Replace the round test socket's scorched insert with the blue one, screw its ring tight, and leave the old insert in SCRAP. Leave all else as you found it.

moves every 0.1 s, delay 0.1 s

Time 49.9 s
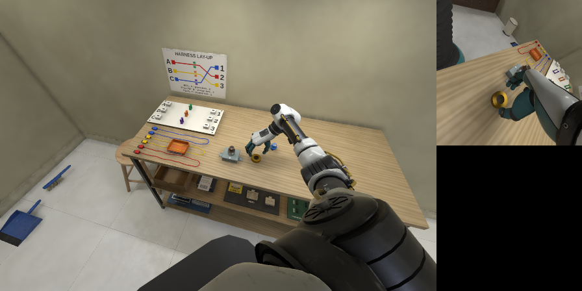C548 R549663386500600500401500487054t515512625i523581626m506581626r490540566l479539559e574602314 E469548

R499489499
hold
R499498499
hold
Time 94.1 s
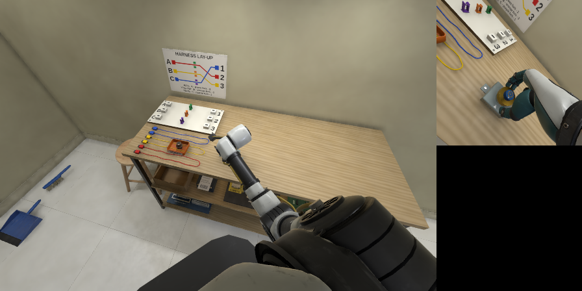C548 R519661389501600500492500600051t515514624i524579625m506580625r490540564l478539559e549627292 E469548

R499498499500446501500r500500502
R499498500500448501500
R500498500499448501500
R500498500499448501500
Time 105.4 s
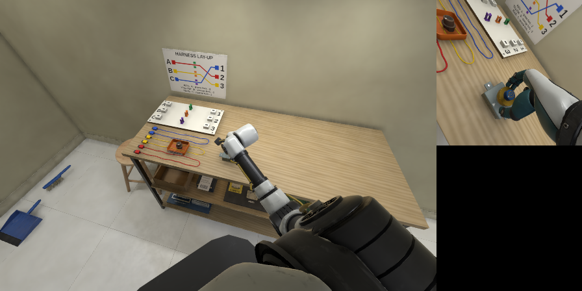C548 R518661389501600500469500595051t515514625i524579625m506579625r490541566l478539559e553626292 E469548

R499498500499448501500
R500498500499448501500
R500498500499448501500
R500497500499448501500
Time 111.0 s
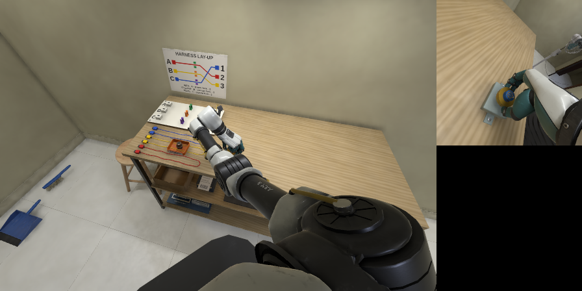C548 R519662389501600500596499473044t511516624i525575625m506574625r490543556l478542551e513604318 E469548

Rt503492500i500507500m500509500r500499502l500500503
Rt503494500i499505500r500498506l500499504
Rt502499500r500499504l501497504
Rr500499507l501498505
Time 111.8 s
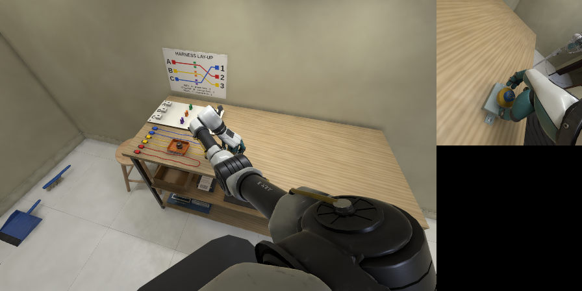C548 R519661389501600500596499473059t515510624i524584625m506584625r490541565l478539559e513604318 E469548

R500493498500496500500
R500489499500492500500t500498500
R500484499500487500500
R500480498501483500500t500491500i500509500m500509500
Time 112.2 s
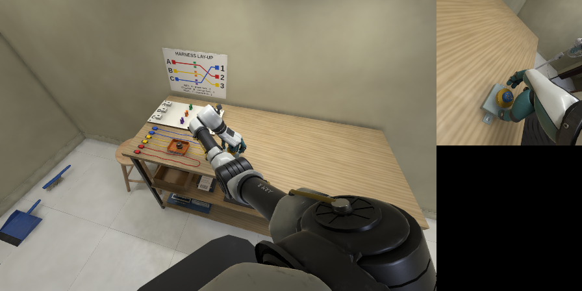C548 R519659389500600500598500480064t515507624i524586625m506586625r490541565l479539559e514606317 E469548

R500479495503481498500t500487500i500511500m500513500
R501480492506482496500i500510500
R502482489509484494500i500506500
R503485487512485494500
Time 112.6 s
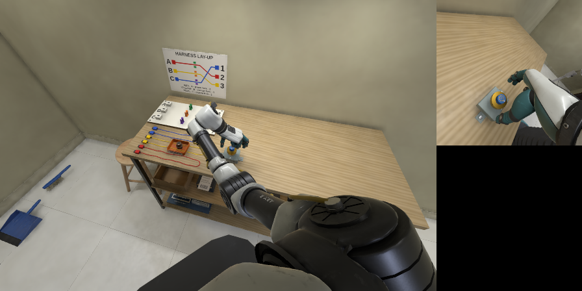C548 R519651388503600505600497505088t515495624i524598625m506599625r490541565l479539559e517614309 E469548

R504487486513486493500i500501500
R505488486514487494500
R505489485515488495500
R505489485516488495500
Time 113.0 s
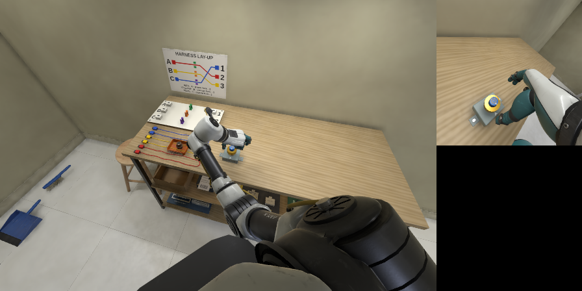C548 R521646383508597525596486522090t515494624i524599625m506599625r490541565l479539559e521624296 E469548

R505490485516488496500
R505490486516488496500
R506490486516488497500
R506490486516487498500
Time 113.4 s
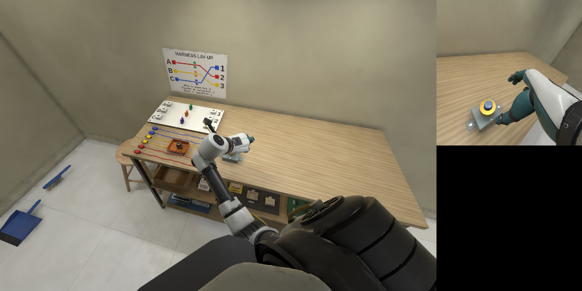C548 R524642379508588546590474534090t515494624i524599625m506599625r490541565l479539559e527630280 E469548

R506490485516487499500
R506490486516488499500
R506490486516488500500
R506490487515488501500
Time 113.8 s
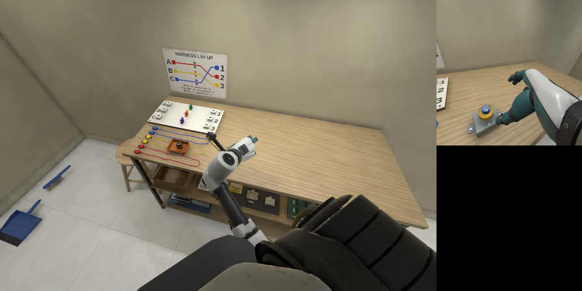C548 R526638375499576565583465543090t515494624i524599625m506599625r490541565l479539559e537633265 E469548

R505492489513490501500
R503494492510492501500
hold
R499498499
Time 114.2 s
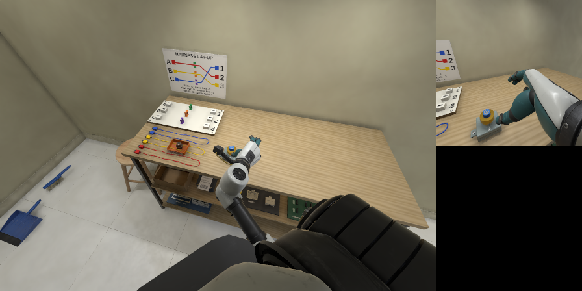C548 R527635371489565575578459547090t515494624i524599625m506599625r490541565l479539559e549633255 E469548

hold
hold
hold
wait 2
R499500502
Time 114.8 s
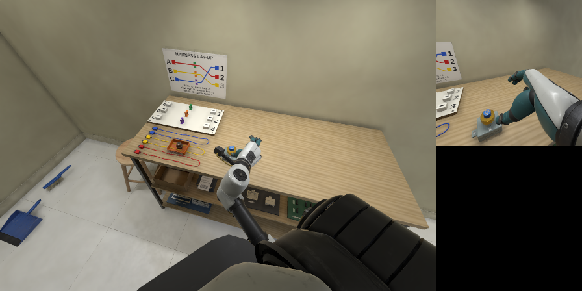C548 R528635371489564576578459547090t515494624i524599625m506599625r490541565l479539559e550632254 E469548

hold
hold
hold
hold
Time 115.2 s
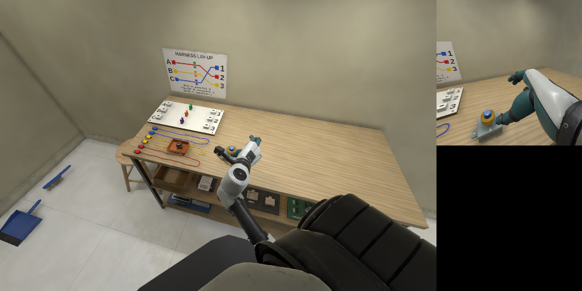C548 R528635372489564576578459547090t515494624i524599625m506599625r490541565l479539559e550632255 E469548

hold
hold
hold
hold
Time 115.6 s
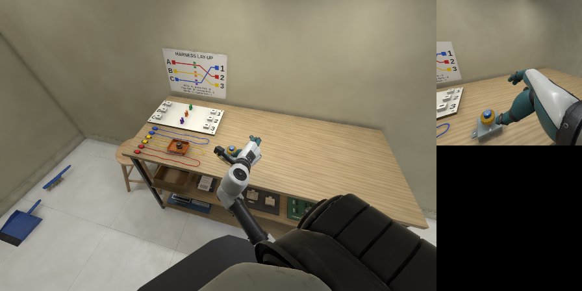C548 R528635372489564576578459547090t515494624i524599625m506599625r490541565l479539559e550632255 E469548

hold
hold
hold
hold
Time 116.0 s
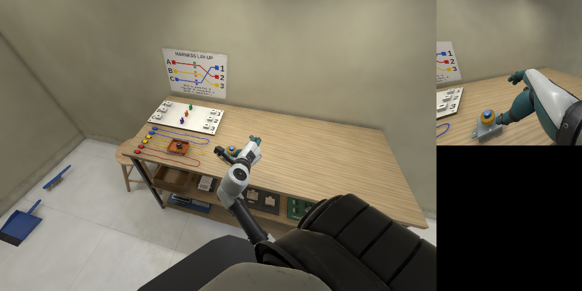C548 R528635372489564576578459547090t515494624i524599625m506599625r490541565l479539559e550632255 E469548

done
